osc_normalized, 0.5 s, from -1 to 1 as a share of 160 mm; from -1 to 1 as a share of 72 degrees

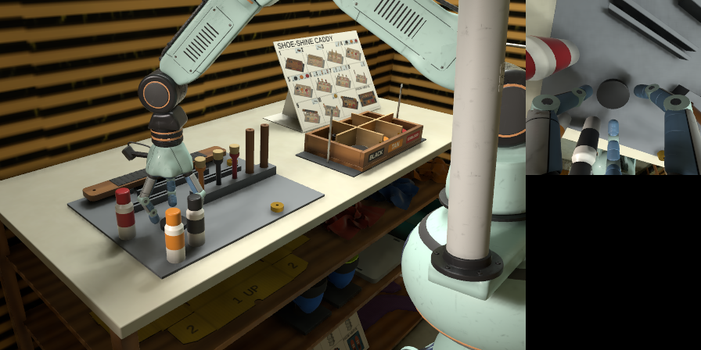R 449 304 43, -1 0 -100, -4 -100 1, 68, tips 0 -42 146, 36 21 147, -36 21 147. Base. Camera -281 782 527, 64 -64 -43, -70 -71 2

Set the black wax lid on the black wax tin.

[0.004, 0.006, -0.084, 0.002, -0.009, 0.000, 0.04, 0.000, 0.000, 0.000, 0.000, 0.000, 0.000, 0.000, 0.000, 0.000, 0.000, 0.000, 0.000]
